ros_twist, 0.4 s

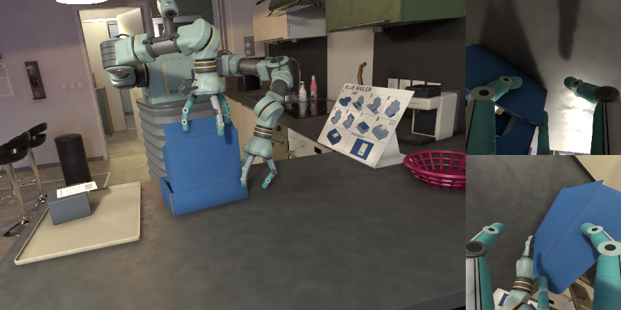R 603 -107 257, -3 0 -100, -99 10 3, 133, tips 0 -75 146, 64 37 147, -65 37 147. L 584 20 45, -2 -34 -94, 46 83 -31, 77, tips 0 46 146, 41 -24 146, -40 -23 147. Base. Camera 1443 -477 451, -85 43 -30, 48 87 -9

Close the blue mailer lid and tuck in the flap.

right_twist: {linear: {x: -0.086, y: 0.008, z: -0.065}, angular: {x: 0.07, y: 0.62, z: 0.00}}
right_gripper: {position: 0.133}
right_thumb: {thumb_x: 0.000, thumb_y: 0.000, thumb_z: 0.000}
right_index: {index_x: 0.000, index_y: 0.000, index_z: 0.000}
right_middle: {middle_x: 0.000, middle_y: 0.000, middle_z: 0.000}
left_twist: {linear: {x: 0.000, y: -0.001, z: 0.000}, angular: {x: 0.00, y: 0.00, z: 0.00}}
left_gripper: {position: 0.077}
left_thumb: {thumb_x: 0.000, thumb_y: 0.000, thumb_z: 0.000}
left_index: {index_x: 0.000, index_y: 0.000, index_z: 0.000}
left_middle: {middle_x: 0.000, middle_y: 0.000, middle_z: 0.000}
cmd_vel: {linear: {x: 0.000, y: 0.000}, angular: {z: 0.000}}
